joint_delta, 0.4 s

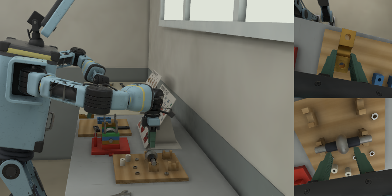R joints 94 51 -89 89 85 -85 46, 509 -326 122, 0 -1 -100, -14 -99 1, 47. L joints 110 48 -116 122 -79 79 -119, 303 226 109, -32 5 -95, 14 99 1, 28. Torso joints 501. Base. Camera 70 -1742 648, 27 94 -22, 96 -27 3

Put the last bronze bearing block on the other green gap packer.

R500501500501500500500500 L505323567469576484632488 B500500500
